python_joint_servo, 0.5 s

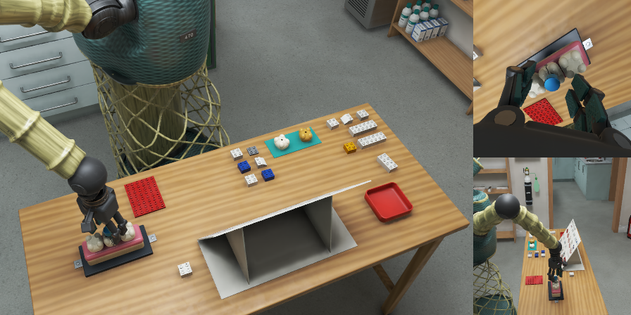R joints 159 54 -14 126 -79 -41 -81, 495 -504 124, -1 0 -100, -91 -42 0, 63. Torso joints 642. Base. Camera 1195 -675 1204, -48 42 -77, 65 76 1
arm.servo_j([2.775, 0.948, -0.251, 2.201, -1.377, -0.722, -1.420])
arm.gripper.move(0.063)
torso.move(0.642)
base.move(0.000, 0.000, 0.000)

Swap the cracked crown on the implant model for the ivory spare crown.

arm.servo_j([2.698, 0.863, -0.265, 2.192, -1.326, -0.606, -0.708])
arm.gripper.move(0.059)
